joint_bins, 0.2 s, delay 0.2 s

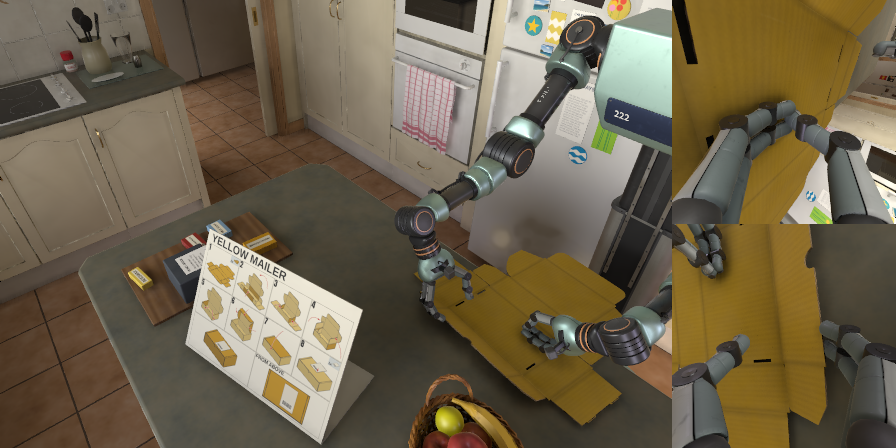R joints 43 -3 43 27 -95 12, 586 -96 61, -16 49 -86, 97 -10 -24, 73, tips 0 -45 146, 12 44 146, -12 46 147. L joints 10 -2 76 48 -88 88, 472 46 19, 0 -76 -65, -1 -65 76, 0, tips 0 9 145, 12 3 143, -12 2 144. Torso joints 878. Base. Camera 1219 407 942, -41 -66 -63, -83 56 -4

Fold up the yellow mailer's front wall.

103 134 163 152 127 132 120 128 128 128 128 128 128 128 127 128 128 128 128 128 128 128 0 128 128 128 128 127 128 128 128 128 128 128 128 128
